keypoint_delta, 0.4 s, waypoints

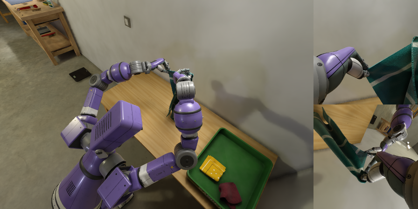R 186 492 587, 67 15 73, -72 39 58, 0, tips 18 40 125, 16 55 126, 4 48 126, -13 47 122. L 96 587 739, 73 68 4, -47 54 -70, 0, tips 13 -38 125, 21 -52 126, 5 -51 126, -13 -47 122. Base. Camera 1778, 3 79 61, 100 -3 0

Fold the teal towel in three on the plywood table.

R505517504509457492516466492t499529487i503480493m501492495r500500500 L494471489493505530493502527t506471488i498519492m500509495r500499500 B500500500
